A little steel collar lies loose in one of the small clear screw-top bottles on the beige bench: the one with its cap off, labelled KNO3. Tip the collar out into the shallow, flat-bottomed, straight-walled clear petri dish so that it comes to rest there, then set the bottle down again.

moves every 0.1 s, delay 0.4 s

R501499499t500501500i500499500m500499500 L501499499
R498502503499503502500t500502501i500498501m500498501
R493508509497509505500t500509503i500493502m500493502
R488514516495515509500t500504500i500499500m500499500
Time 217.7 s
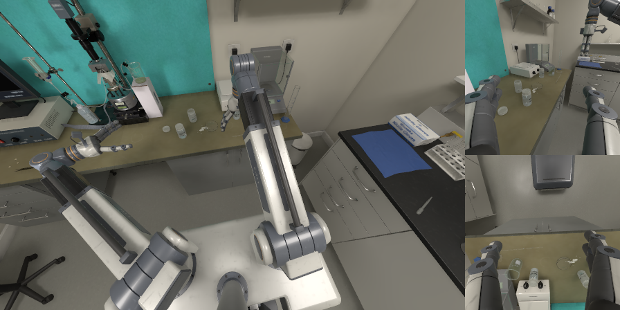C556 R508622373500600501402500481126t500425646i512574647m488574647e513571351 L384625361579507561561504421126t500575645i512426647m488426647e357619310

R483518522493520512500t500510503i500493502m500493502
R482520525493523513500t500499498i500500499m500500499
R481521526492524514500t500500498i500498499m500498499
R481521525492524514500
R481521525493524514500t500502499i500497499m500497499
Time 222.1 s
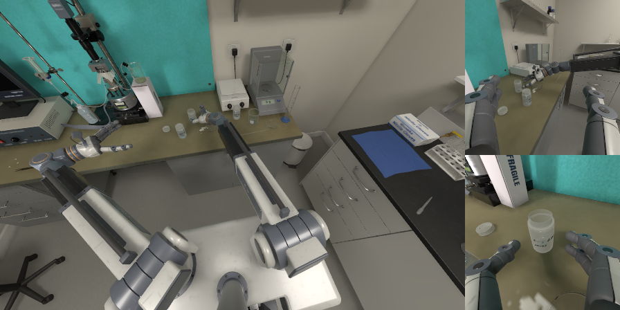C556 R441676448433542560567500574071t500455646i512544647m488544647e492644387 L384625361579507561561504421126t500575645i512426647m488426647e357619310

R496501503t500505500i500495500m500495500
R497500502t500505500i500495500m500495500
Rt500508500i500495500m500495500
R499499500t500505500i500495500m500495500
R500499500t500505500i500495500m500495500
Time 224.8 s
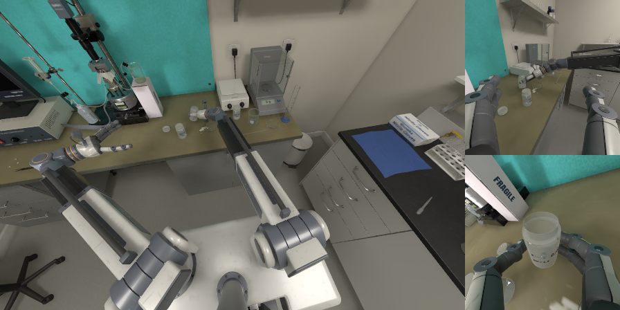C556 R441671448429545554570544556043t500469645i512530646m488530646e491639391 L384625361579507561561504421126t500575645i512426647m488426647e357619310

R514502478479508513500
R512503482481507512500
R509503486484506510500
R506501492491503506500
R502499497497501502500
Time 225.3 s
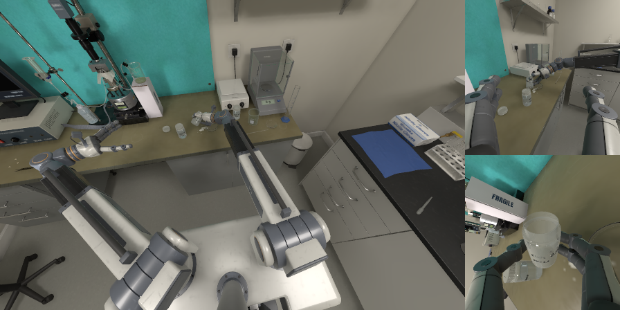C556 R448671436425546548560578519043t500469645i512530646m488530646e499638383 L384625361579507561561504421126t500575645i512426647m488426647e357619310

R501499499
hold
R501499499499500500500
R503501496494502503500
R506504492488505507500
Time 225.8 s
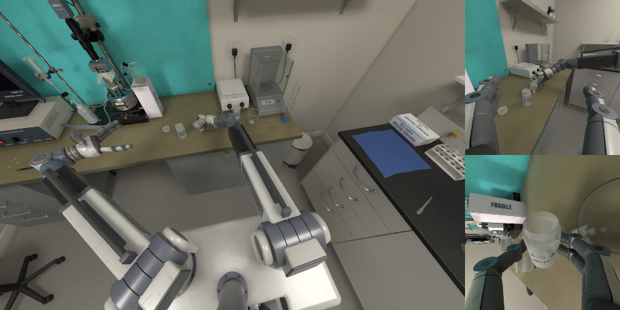C556 R451673431423545545550586499043t500469645i512530646m488530646e504640380 L384625361579507561561504421126t500575645i512426647m488426647e357619310

R508508491483507510500
R507509494479507512500
R504507499478507513500
R503505503479507512500
R503502505481507511500
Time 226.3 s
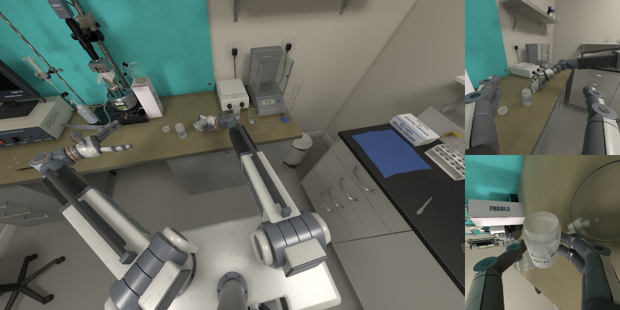C556 R452674429422545543544589486043t500469645i512530646m488530646e505641379 L384625361579507561561504421126t500575645i512426647m488426647e357619310

R502499505482506511500
R502497505482505510500
R503497505483505510500
R504497506483504510500
R504497506483504511500
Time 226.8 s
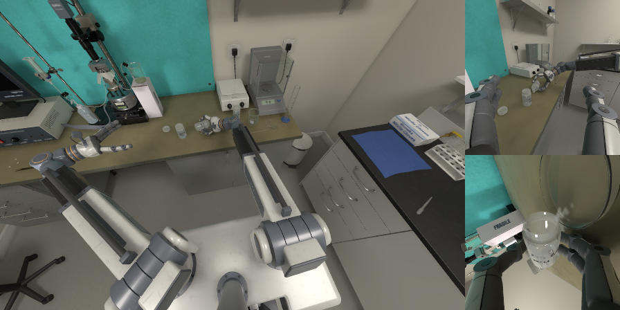C556 R454678430417542537519584449043t500469645i512530646m488530646e509646382 L384625361579507561561504421126t500575645i512426647m488426647e357619310

R504497507483504511500
R505497506483503511500
R505497505486502510500
R504497504489502508500
R502498502494501505500
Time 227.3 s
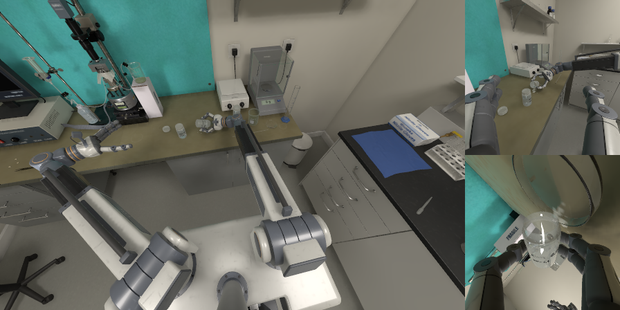C556 R455677433412537532501567426043t500469645i512530646m488530646e513648389 L384625361579507561561504421126t500575645i512426647m488426647e357619310

hold
hold
hold
R499499496507499495500
R496500493514498490500
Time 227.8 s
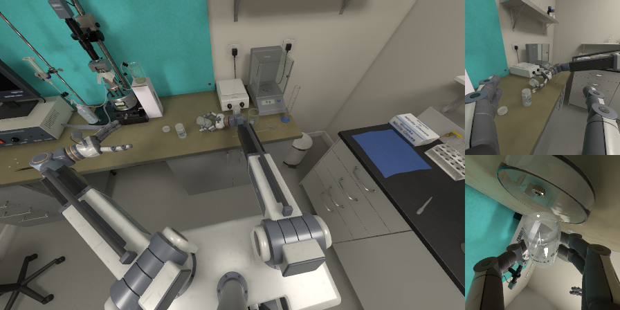C556 R457676435408529528488547413043t500469645i512530646m488530646e516652394 L384625361579507561561504421126t500575645i512426647m488426647e357619310

R495500490521496486500
R495500489525495484500
R495500488527494484500
R496500488528493484500
R498498490528492484500
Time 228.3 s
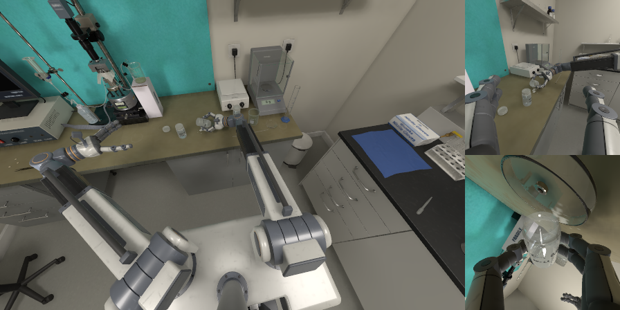C556 R456677434411534530495559420043t500469645i512530646m488530646e514650392 L384625361579507561561504421126t500575645i512426647m488426647e357619310

R498496492527491484500
R496492497527491484500
R494488503527491484500
R491486510527490484500
R489488515526489484500
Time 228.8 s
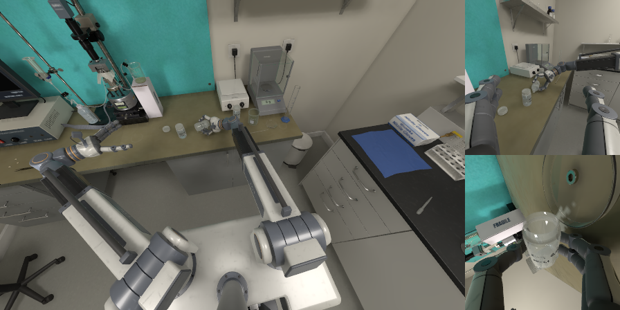C556 R453677429418543539527587459043t500469645i512530646m488530646e509645382 L384625361579507561561504421126t500575645i512426647m488426647e357619310

R487491521526489484500
R485492524527490484500
R484495525527490484500
R484498525526490484500
R484500523526490483500
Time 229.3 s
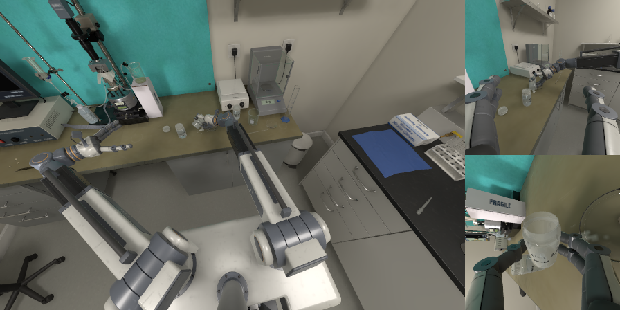C556 R449672434424547546557582511043t500469645i512530646m488530646e503639381 L384625361579507561561504421126t500575645i512426647m488426647e357619310

R485502521526490483500
R486504518526490483500
R487506515525490483500
R490511510520492485500
R494515506515494489500
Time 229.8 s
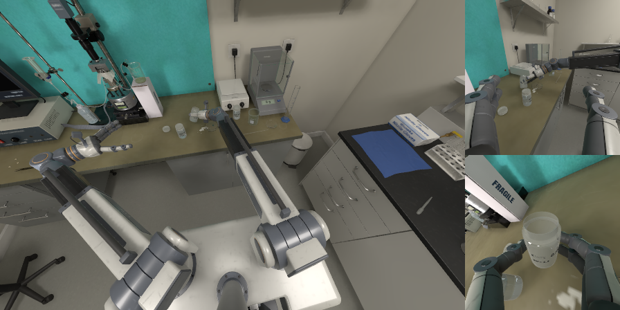C556 R440671447430545554571544555043t500469645i512530646m488530646e492639390 L384625361579507561561504421126t500575645i512426647m488426647e357619310

R497514502509497494500
R500511500
hold
R501500499500500500500
R501499499
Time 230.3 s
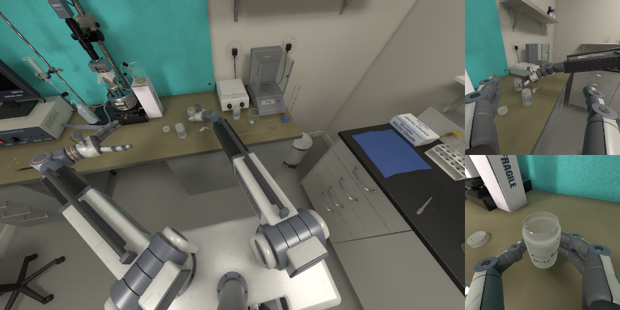C556 R435677454433543560567501574043t500469645i512530646m488530646e485645394 L384625361579507561561504421126t500575645i512426647m488426647e357619310

hold
Rt500508498i500494499m500493499
Rt500503500i500498500m500498500
Rt500499500i500501500m500501500
Rt500498500i500502500m500502500
Rt500497500i500503500m500503500
Rt500496500i500504500m500504500
Rt500496500i500504500
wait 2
Rm500501500
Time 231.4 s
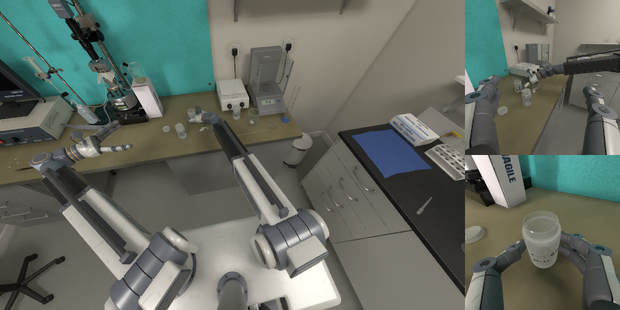C556 R435680454433543561567500574048t500467646i512532647m488532647e484648394 L384625361579507561561504421126t500575645i512426647m488426647e357619310

R502498499t500497500i500503500m500503500
R505495495
R510491491t500496500i500504500m500504500
R518483484499500499500t500496500i500504500m500504500
R524474479497500497500i500504500m500504500
R526463477495500494500t500496500i500504500m500505500
R525455478494499493500t500496500i500504500
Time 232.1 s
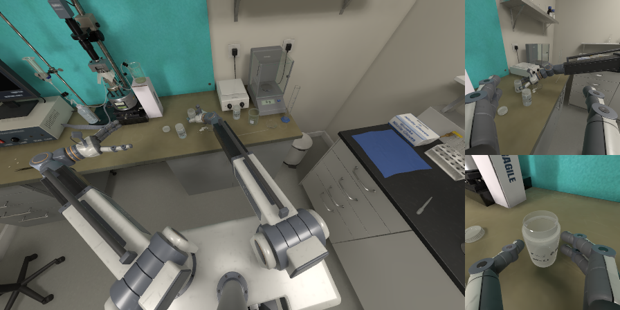C556 R435680454433543561567500574059t500462646i512537647m488537647e485648393 L384625361579507561561504421126t500575645i512426647m488426647e357619310

R521452482494499493500t500496500i500504500m500504500
R515455487495500494500
R509471493497500496500
hold
hold
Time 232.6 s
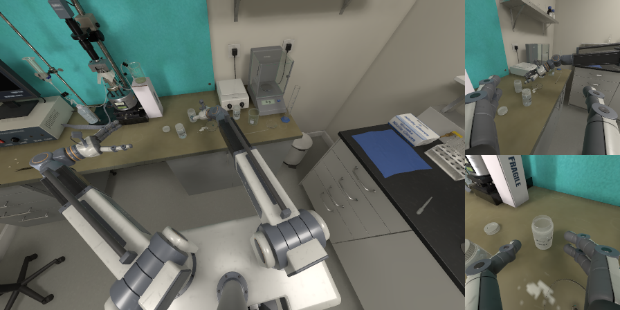C556 R447664443436551558567500574069t500456646i512542647m488543647e494630384 L384625361579507561561504421126t500575645i512426647m488426647e357619310

hold
hold
hold
hold
hold
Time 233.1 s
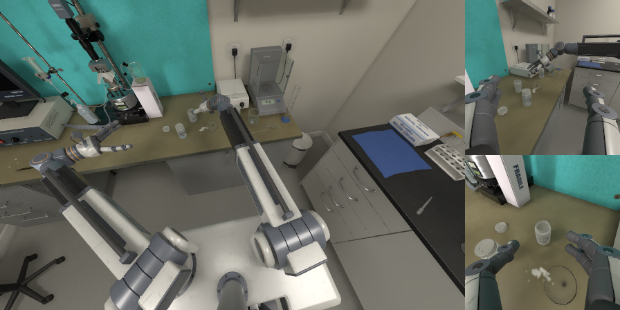C556 R451653440440558555567499575074t500454646i512545647m488545647e496617382 L384625361579507561561504421126t500575645i512426647m488426647e357619310

hold
hold
hold
hold
hold
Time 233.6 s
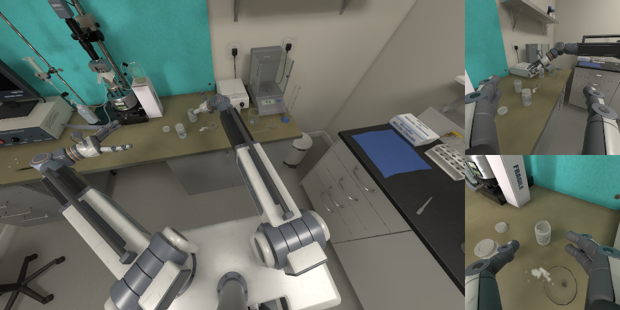C556 R451653440439558555567499575074t500454646i512545647m488545647e496617382 L384625361579507561561504421126t500575645i512426647m488426647e357619310

hold
hold
hold
hold
hold
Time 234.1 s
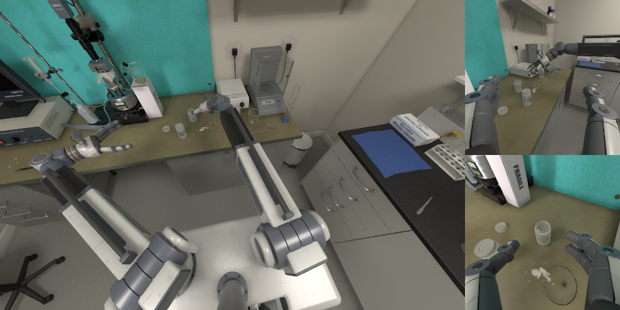C556 R451653440439558555567499575074t500454646i512545647m488545647e496617382 L384625361579507561561504421126t500575645i512426647m488426647e357619310

done
